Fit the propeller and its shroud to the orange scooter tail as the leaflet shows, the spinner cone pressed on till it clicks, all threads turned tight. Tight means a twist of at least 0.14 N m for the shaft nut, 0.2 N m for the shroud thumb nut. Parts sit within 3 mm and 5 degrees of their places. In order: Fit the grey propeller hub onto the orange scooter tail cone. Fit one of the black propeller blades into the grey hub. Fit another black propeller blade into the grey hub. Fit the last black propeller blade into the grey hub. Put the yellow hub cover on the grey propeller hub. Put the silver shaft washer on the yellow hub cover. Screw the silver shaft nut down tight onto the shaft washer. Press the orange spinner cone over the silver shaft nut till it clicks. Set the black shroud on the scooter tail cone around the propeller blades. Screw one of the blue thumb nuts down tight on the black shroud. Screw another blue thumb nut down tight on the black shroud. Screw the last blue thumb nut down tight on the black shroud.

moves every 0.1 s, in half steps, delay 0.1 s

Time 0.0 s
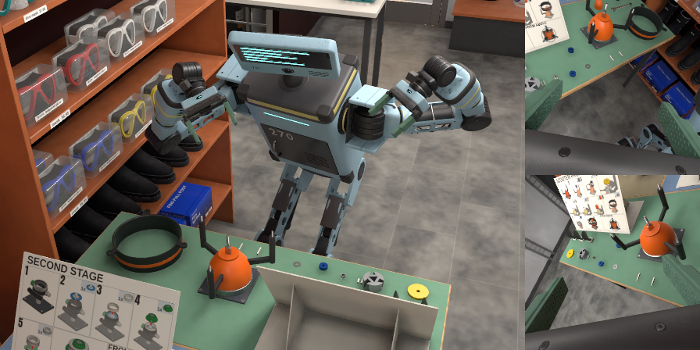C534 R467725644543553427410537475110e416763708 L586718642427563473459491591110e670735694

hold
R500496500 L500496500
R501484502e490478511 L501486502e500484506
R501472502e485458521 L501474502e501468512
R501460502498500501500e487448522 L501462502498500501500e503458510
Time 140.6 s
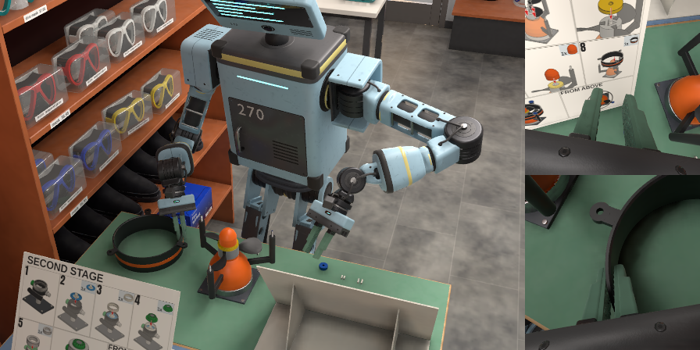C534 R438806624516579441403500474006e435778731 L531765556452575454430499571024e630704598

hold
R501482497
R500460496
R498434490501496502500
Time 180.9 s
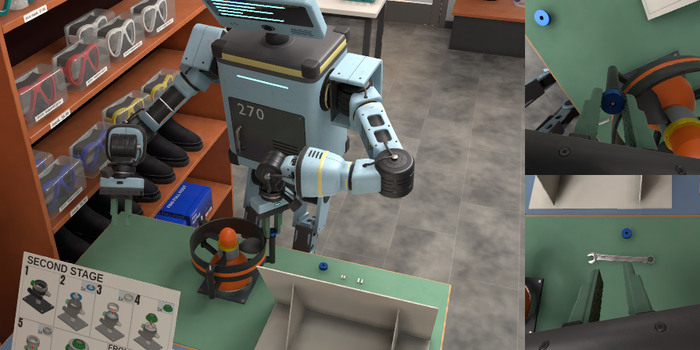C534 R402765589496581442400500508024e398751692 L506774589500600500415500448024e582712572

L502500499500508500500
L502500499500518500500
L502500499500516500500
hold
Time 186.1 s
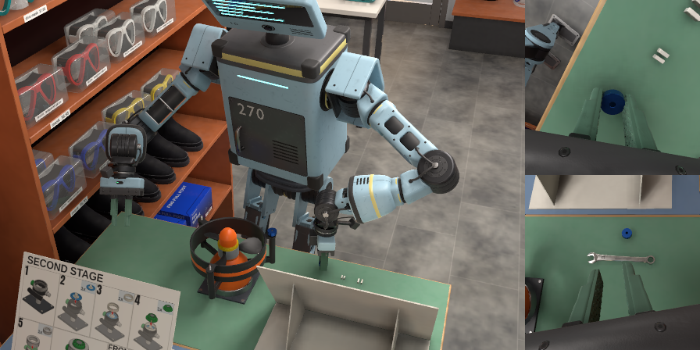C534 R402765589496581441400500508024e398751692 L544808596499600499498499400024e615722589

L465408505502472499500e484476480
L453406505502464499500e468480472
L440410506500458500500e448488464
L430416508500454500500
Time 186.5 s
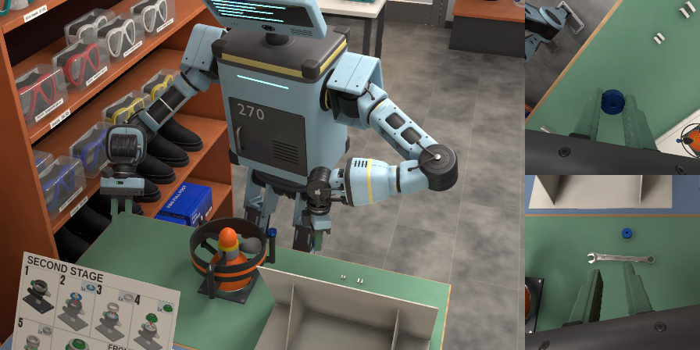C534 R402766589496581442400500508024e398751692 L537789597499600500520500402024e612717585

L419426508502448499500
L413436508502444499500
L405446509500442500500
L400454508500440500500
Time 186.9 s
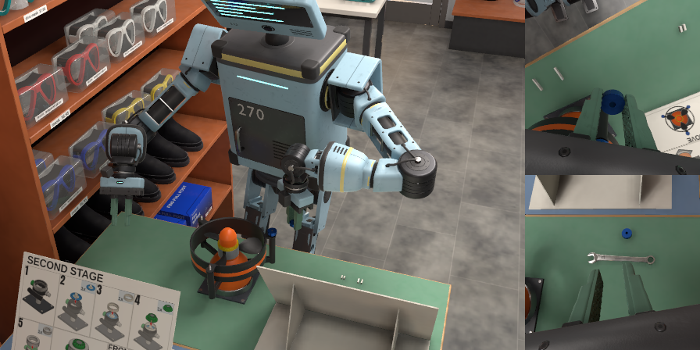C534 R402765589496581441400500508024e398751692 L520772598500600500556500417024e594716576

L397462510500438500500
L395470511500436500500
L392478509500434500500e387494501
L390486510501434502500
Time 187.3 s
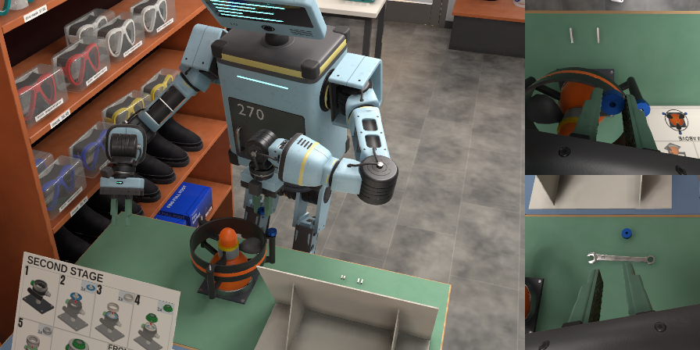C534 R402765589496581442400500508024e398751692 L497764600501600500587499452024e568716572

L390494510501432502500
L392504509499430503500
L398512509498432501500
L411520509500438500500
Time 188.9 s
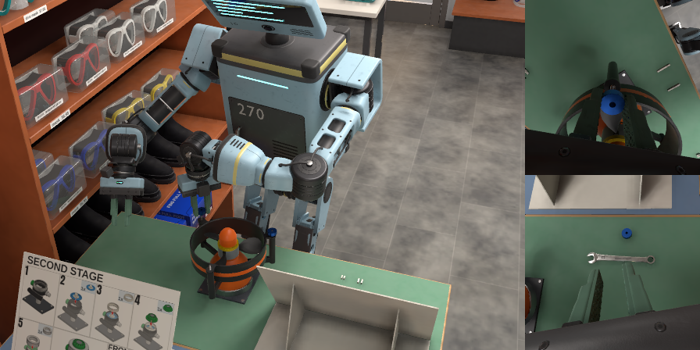C534 R402765589496581442400500508024e398751692 L456769606500600499592500540024e529721582

L498510501
L500508500
L501510502
L500514500e502500499
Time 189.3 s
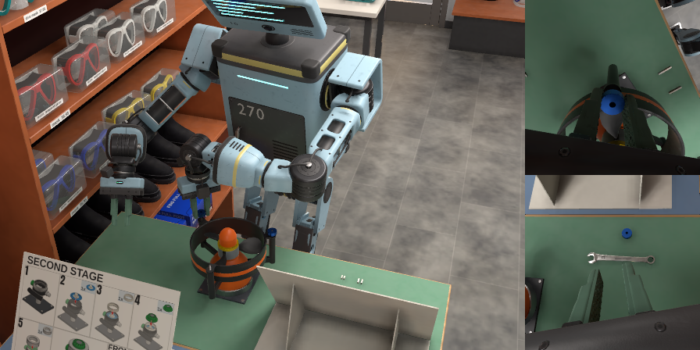C534 R402765589496581441400500508024e398751692 L456771607500600500592500540024e529722583

L499512498
hold
hold
hold
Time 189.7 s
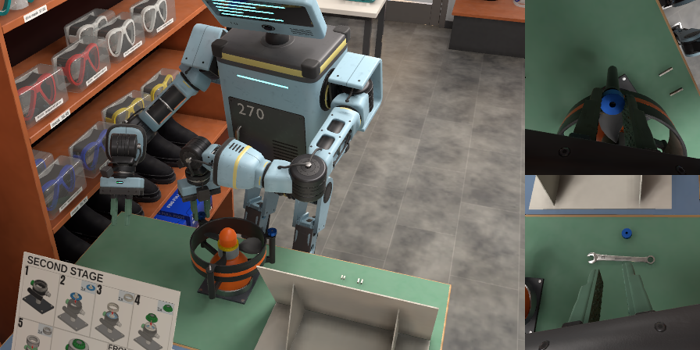C534 R402765590496581441400500508024e398751692 L456773607500600500592500540024e529722583

hold
L501502497500548500500
L499504498500596500500
L499504498500614500500e500480494
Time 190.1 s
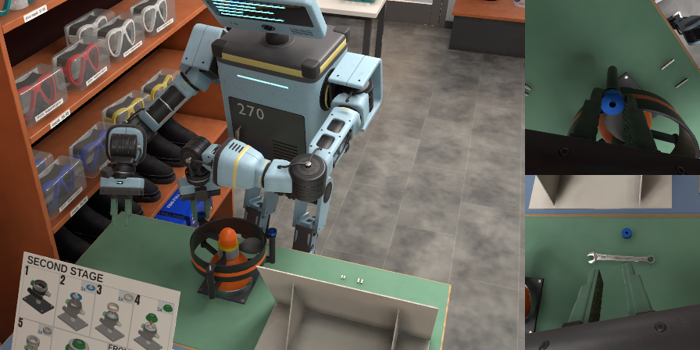C534 R402765590496581442400500508024e398751692 L456773607501600500599499516024e529722583

L502504499500616500500
L502504499500616500500
L502504499500616500500
L502504499500616500500e500482496
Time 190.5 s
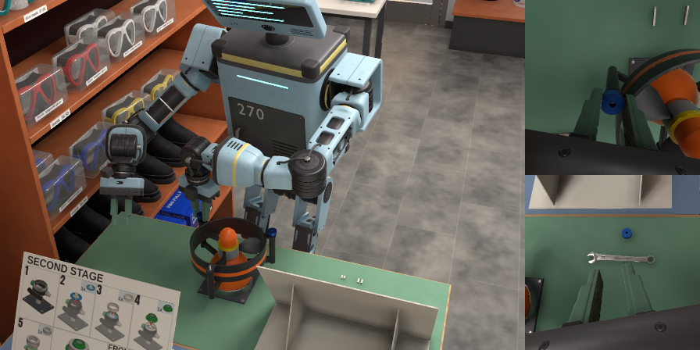C534 R402765589496581442400500508024e398751692 L456773607500600500576499435024e529718582

L502504499500616500500
L502504499500616500500
L502504499500616500500
L502504499500618500500e499486498
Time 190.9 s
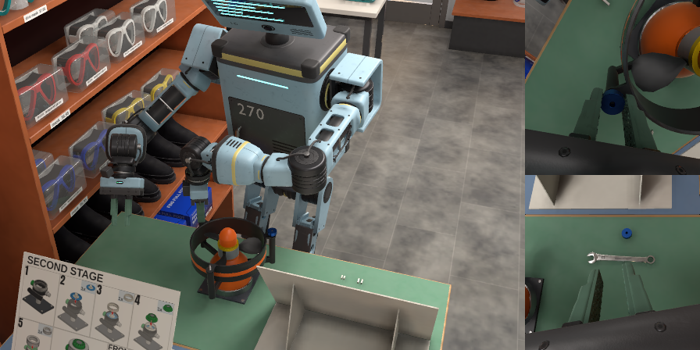C534 R402765589496581441400500508024e398751692 L456773607500600500498500400024e529715581

L502504499500616500500
L502504499500616500500
L502504499500616500500
L502504499500616500500e499486498
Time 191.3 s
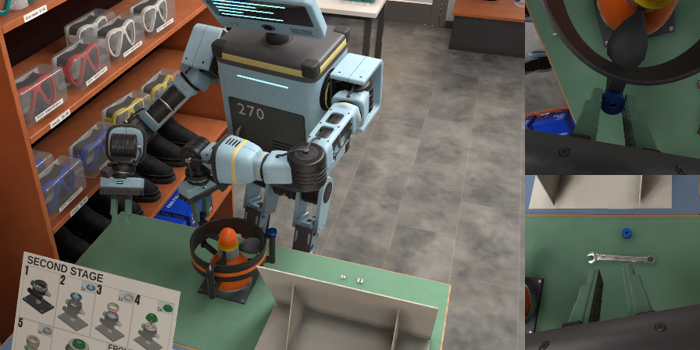C534 R402765590496581442400500508024e398751692 L456773607500600500422500438024e528712581

L502504499500616500500
L502504499500616500500
L502504499500616500500
L500504500500616500500e499490498
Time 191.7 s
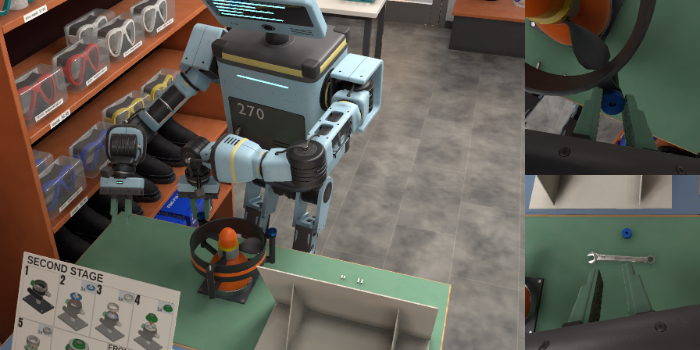C534 R402765590496581441400500508024e398751692 L456773607501600500402501520024e528710581

L500504500500616500500
L500504500500616500500
L500504500500616500500e502492499
L500504500501616502500
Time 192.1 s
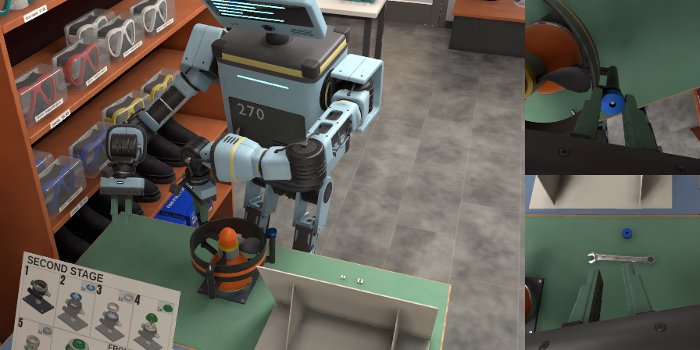C534 R402765589496581441400500508024e398751692 L456773607501600499453501588024e528708580

L500504500500608500500
L500504500500568500500
hold
hold
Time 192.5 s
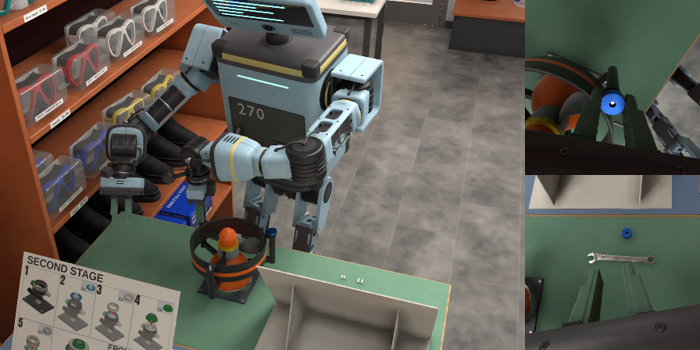C534 R402765589496581441400500508024e398751692 L456773607500600499513501599024e528707580

hold
L500500500
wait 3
L500502500500496500510
L500504500500486500509
L500504500500448500500
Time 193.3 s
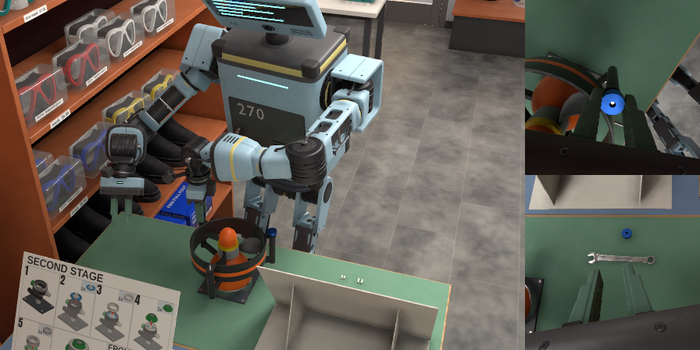C534 R402765589496581441400500508024e398751692 L456773607500600499512501599027e528707580

L500500500500408500500
L500500500500390500500
L500500500500388500500e502504499
L500500500500388500500
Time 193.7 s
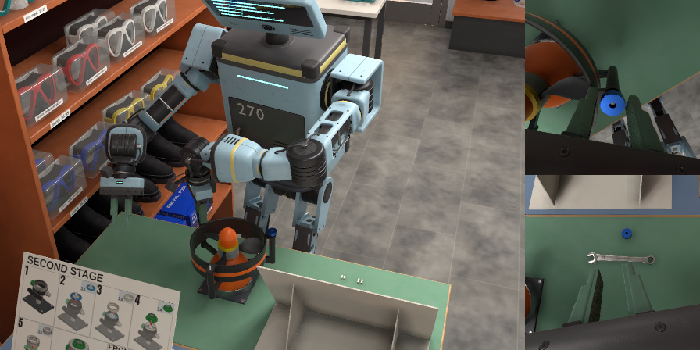C534 R402765589496581441400500508024e398751692 L456774607500600500455501589033e528709580

L500500500500388500500
L500502500500386500500
L500502500500386500500e501506502
L500500500500388500500
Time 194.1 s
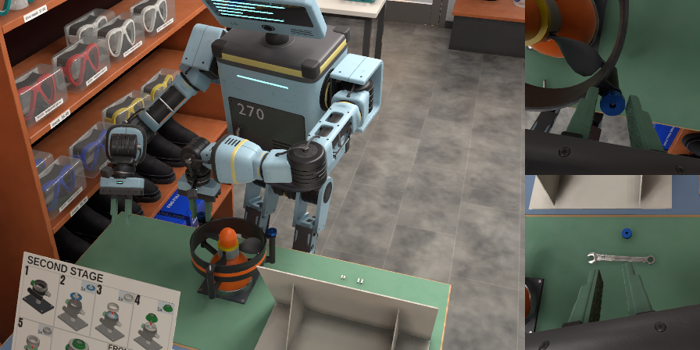C534 R402765589496581441400500508024e398751692 L456774607500600500403500524033e528711581

L500498500500388500500
L500502500502386499500
L500500500500386500500e500508500
L501500497500388500500
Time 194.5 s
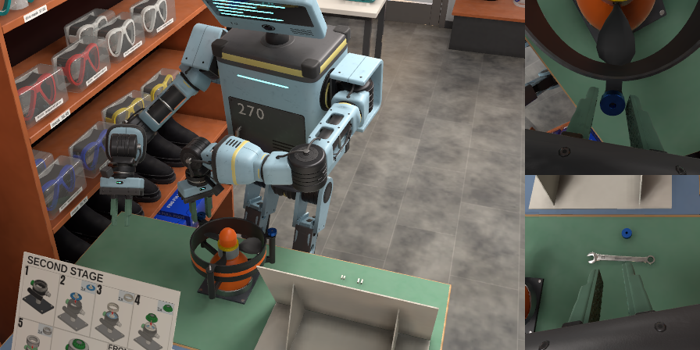C534 R402765589496581442400500508024e398751692 L456774607500600500419500441033e529713581

L500500500500388500500
L500500500500386500500
L500500500500386500500e499510503
L500500500502388499500
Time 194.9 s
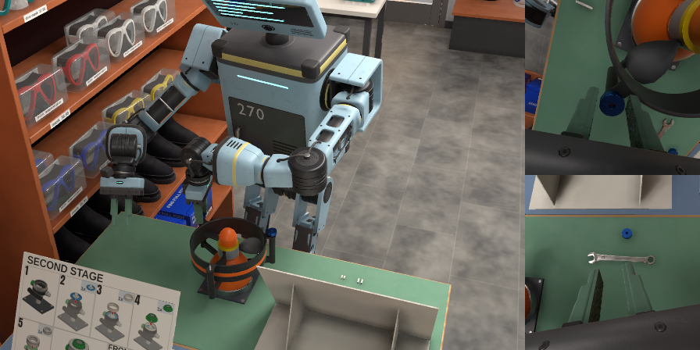C534 R402765589496581441400500508024e398751692 L456774606500600499492499400033e529716581

L500502500502388499500
L500502500500386500500
L500500500500386500500e501512504
L500500500500388500500
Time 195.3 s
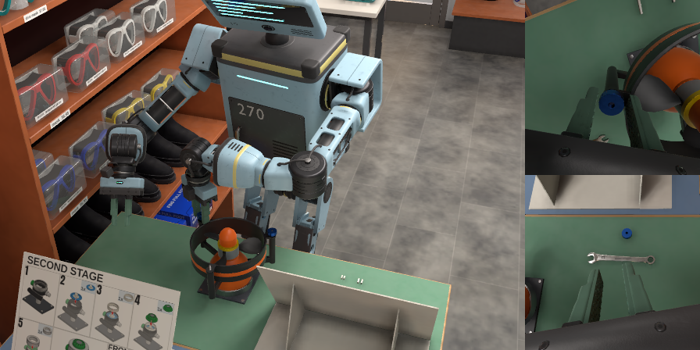C534 R402765589496581441400500508024e398751692 L456774606500600500571500429033e529720582

L500500500500386500500
L500502500500386500500
L500500500500388500500
L500500500500386500500e500516504
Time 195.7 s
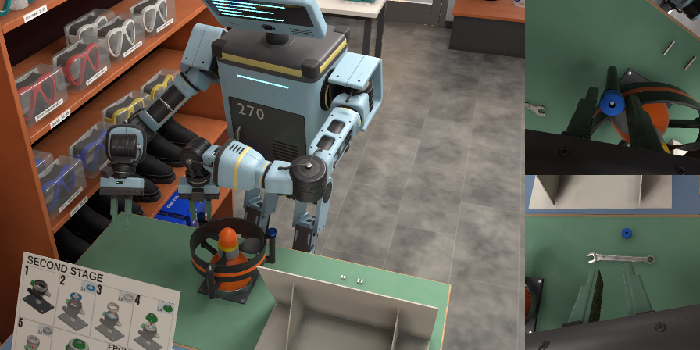C534 R402766589496581442400500508024e398751692 L456774606500600500600500508033e529723583

L500500500500396500467
L500500500500440500500
L500500500500492500500
L498500501500550500500
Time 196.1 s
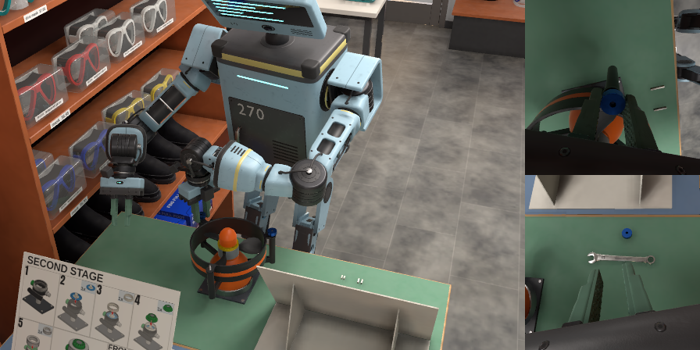C534 R402765589496581441400500508024e398751692 L456774607500600500572500570025e529727584

L498500501500594500500
L500500500500612500500e501474491
L500500500500614500500
L500500500500614500500
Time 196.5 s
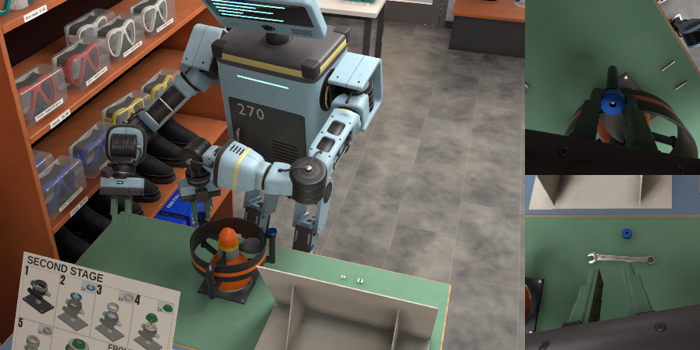C534 R402765589496581441400500508024e398751692 L456774606500600500598500519024e529723583

L501500502500614500500
L501500502500614500500e500480494
L503500501500614500500
L503500501500614500500
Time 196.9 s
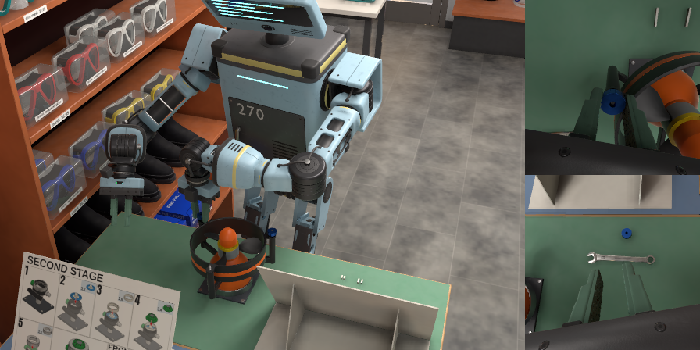C534 R402766589496581442400500508024e398751692 L456774606501600500578499437024e529719582

L503500501500616500500e500482496
L503500501500616500500
L504500499500614500500
L504500499500614500500
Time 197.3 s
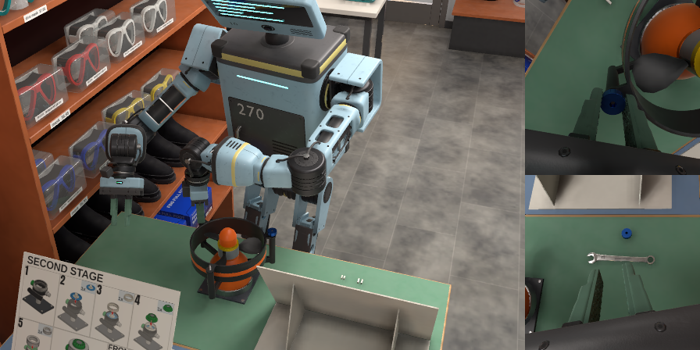C534 R402765589496581441400500508024e398751692 L456774607500600499501499400024e528716581

L504500499500614500500e501484497
L504500499500614500500
L503500497500614500500
L503500497500614500500
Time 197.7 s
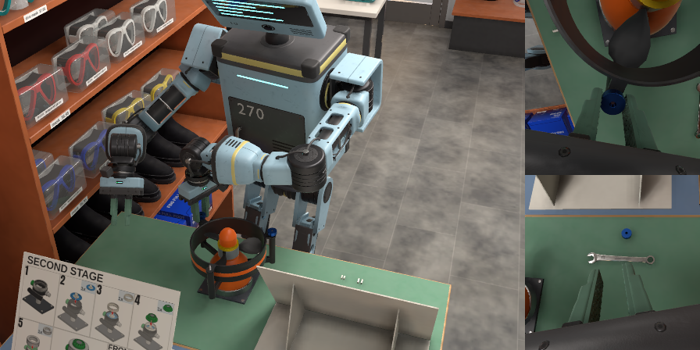C534 R402765589496581441400500508024e398750692 L456774607500600500424500435024e528713581

L503500497500614500500e499484496
L501500497500614500500
L500500496498614501500
L500500496498614501500
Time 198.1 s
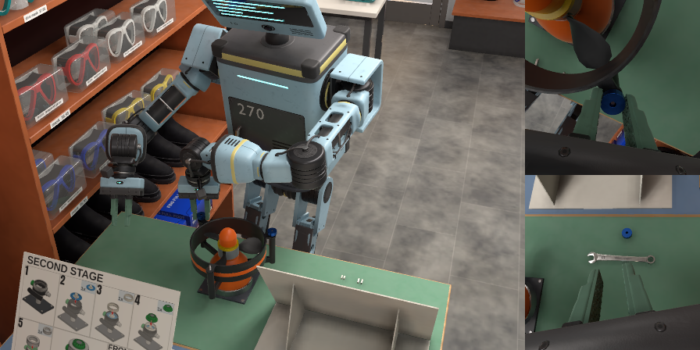C534 R402766590496581442400500508024e398751692 L456774607500600500401500516024e528711581

L499500496500614500500e500488500
L499502496500614500500
L499502498499614503500
L499502498501614502500e499490498
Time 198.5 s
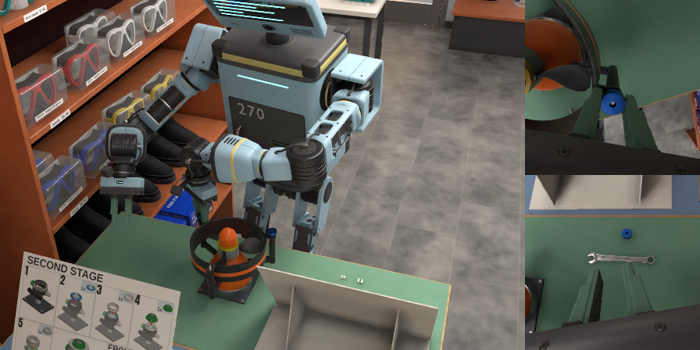C534 R402765589496581441400500508024e398750692 L456774607501600500449501586024e528709581

L497502499500606500500
L497502499500566500500
hold
hold
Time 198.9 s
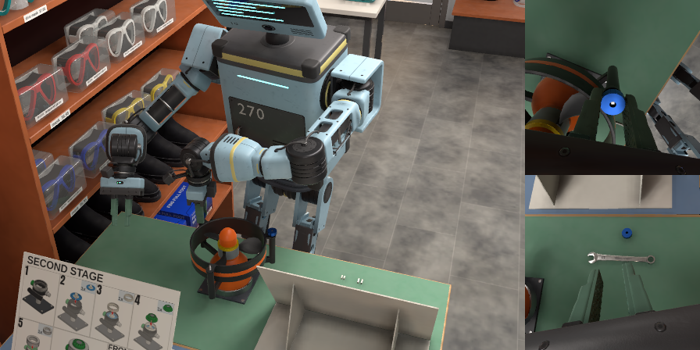C534 R402765589496581442400500508024e398751692 L456774606501600500518500598024e528707580

hold
L500500500500500500500
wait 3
L498500501500496500510
L498500501500484500508
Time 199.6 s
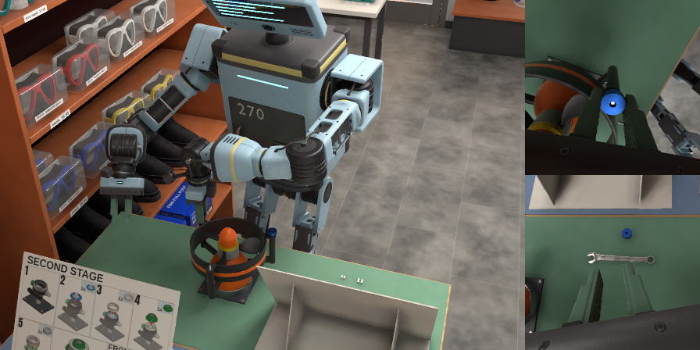C534 R402765589496581441400500508024e398751692 L456774606501600500520500598024e528707580

L498502501500446500500
L500500500500406500500
L500500500500388500500
L499500498500386500500e502504499
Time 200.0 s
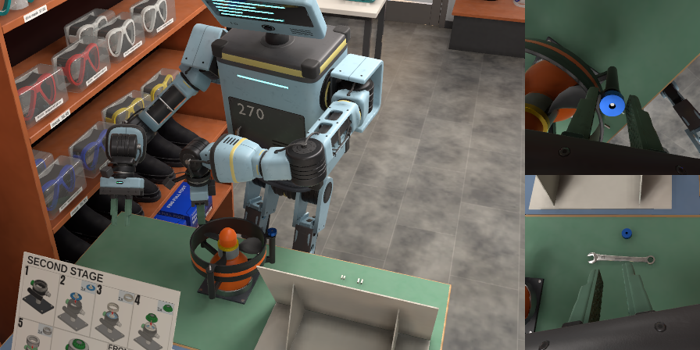C534 R402765589496581441400500508024e398751692 L456774607501600500480500598032e528709580

L500500500500386500500
L500500500500386500500
L500500500500386500500
L502500499500386500500e500504500
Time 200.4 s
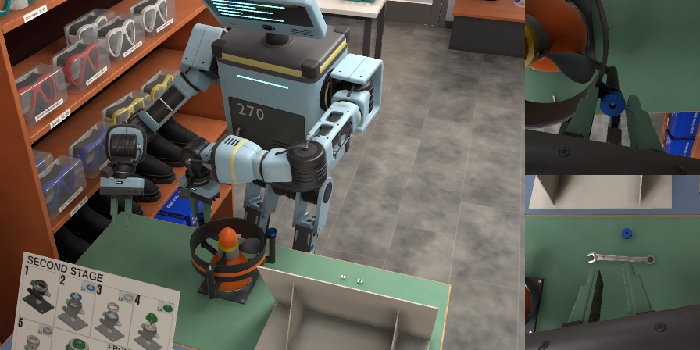C534 R402765589496581441400500508024e398751692 L456774607500600500412500547032e528710580

L502500499499386498500
L500500500500386500500
L500500500500386500500
L500500500500386500500
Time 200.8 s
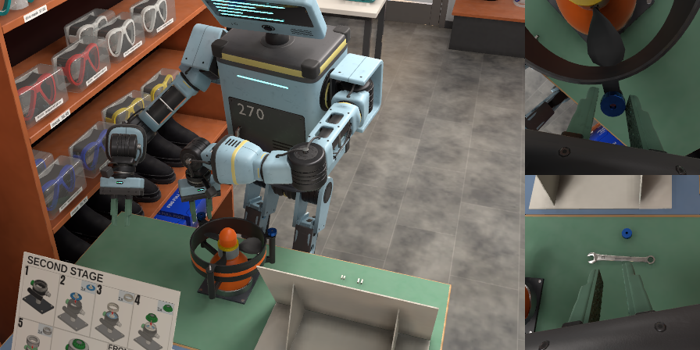C534 R402765589496581441400500508024e398751692 L456774607500600499407500463032e529712581

L499500498500384500500e501508502
L500500500500386500500
L500500500502386499500
L500500500502386499500
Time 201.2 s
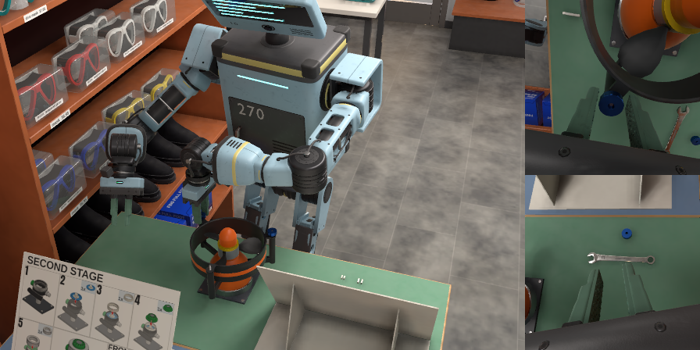C534 R402765589496581441400500508024e398751692 L456774606500600499469499405032e529715581

L500500500500386500500e501510502
L500500500500386500500
L502500499500384500500
L502500499500384500500
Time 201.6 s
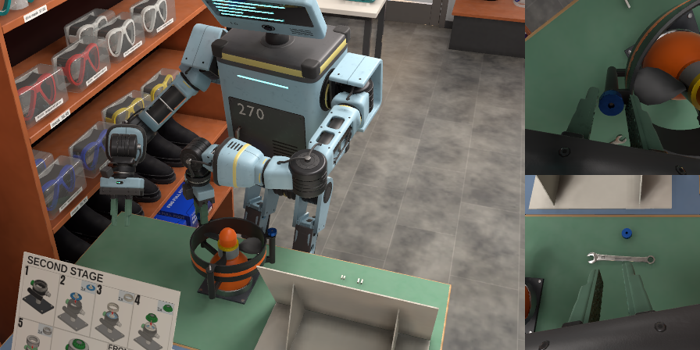C534 R402765589496581442400500508024e398751692 L456774606500600500553500415032e529718582

L500500500500386500500e501514504
L500500500500386500500
L500500500500386500500
L500500500500386500500
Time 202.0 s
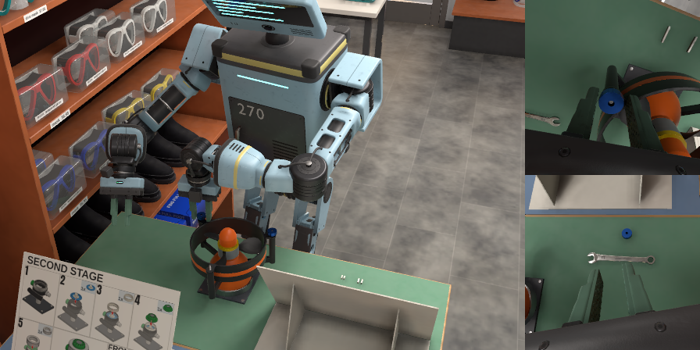C534 R402765589496581441400500508024e398751692 L456774606500600499599500486032e530722583

L500500500500386500500e500518506
L500500500500394500467
L500500500500438500500
L500500500500492500500
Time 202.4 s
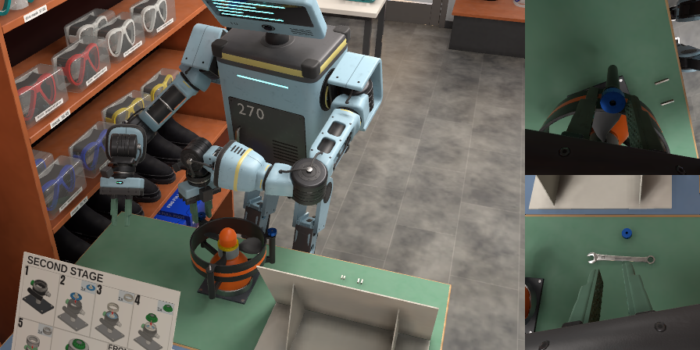C534 R402765589496581441400500508024e398751692 L456774606500600499576500565031e530726584

L500500500500550500500
L500500500500594500500e499478492
L500500500500612500500
L501500502500614500500
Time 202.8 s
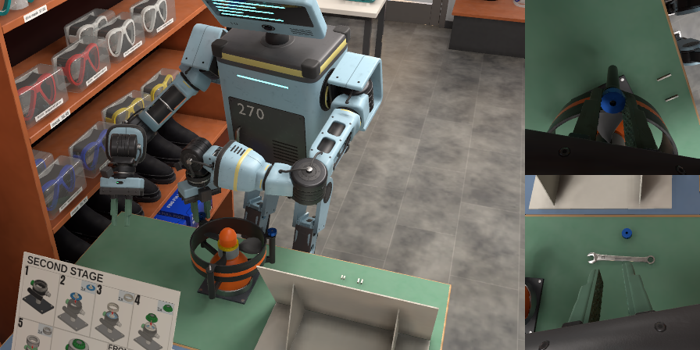C534 R402765589496581442400500508024e398751692 L456774606500600500591500541024e529725583

L503500501500614500500
L503500501500616500500e500478494
L503500501500614500500
L504500500500614500500
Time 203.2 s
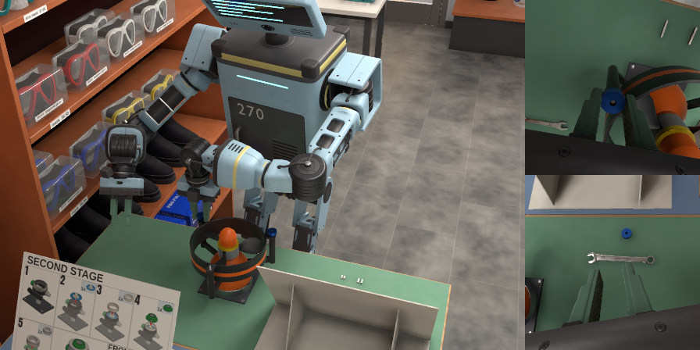C534 R402765589496581442400500508024e398751692 L456774606500600500590499456024e529720582

L504500500500614500500e502482493
L506502500500614500500
L506502500500614500500
L508502499499614498500
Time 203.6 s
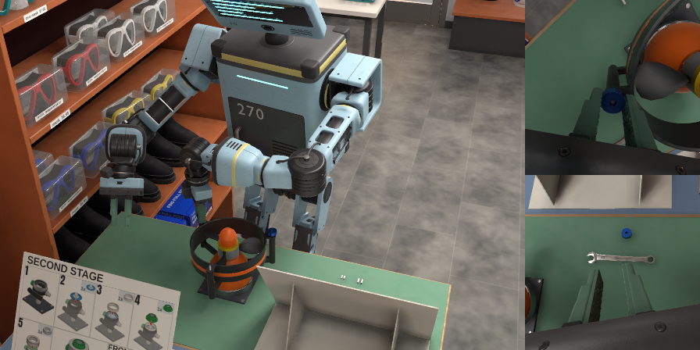C534 R402766590496581442400500508024e398751692 L455774607500600500524500403024e529717581

L507502497499614498500e501482497
L507502497499614498500e500480496
L507502495499614498500e501484497
L507502495497614499500e501488497
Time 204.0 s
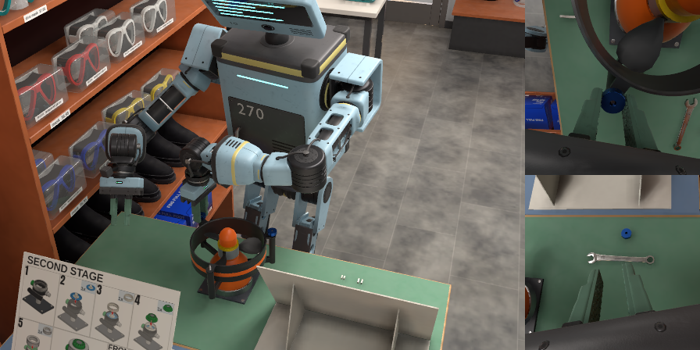C534 R402765590496581441400500508024e398751692 L455774607500600500441500419024e529713581

L506502493498614501500e501488497
L504502494498614501500
L504502494498614501500
L503502492498614501500
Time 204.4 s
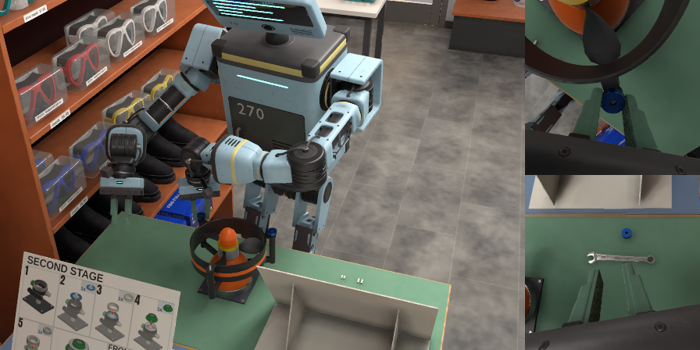C534 R402765590496581441400500508024e398751692 L456774607500600501400500494024e528711581

L502502493498614501500e501488497
L502502493498614501500
L500502494499614503500
L500502496499614503500e501490497
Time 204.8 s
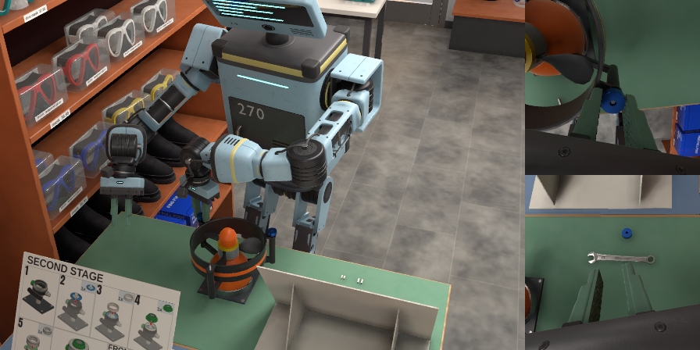C534 R402765590496581441400500508024e398751692 L456774607501600500431501572024e528709581

L499502496499614503500
L499502496501606502500
L499502498500566500500
hold
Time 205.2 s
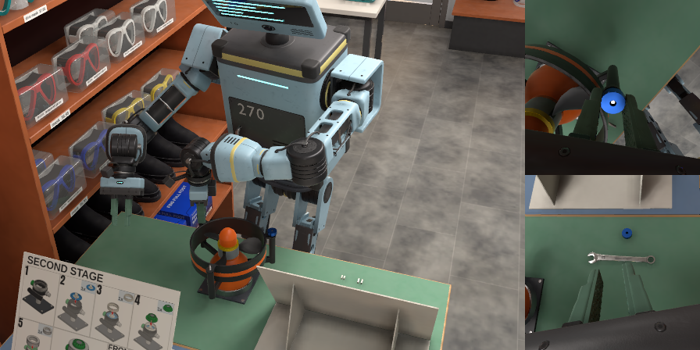C534 R402765589496581441400500508024e398751692 L457774606501600500509500600024e528708580

L497502499500504500500
hold
hold
L500500500500500500500
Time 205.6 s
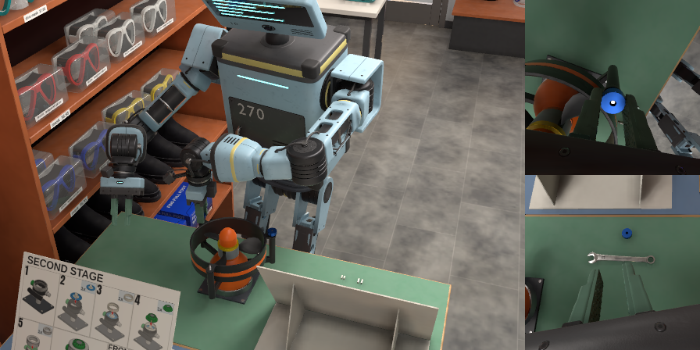C534 R402765589496581441400500508024e398751692 L457774606501600500519500598024e528708580

hold
hold
hold
L497500499500494500510
L497502499500482500508
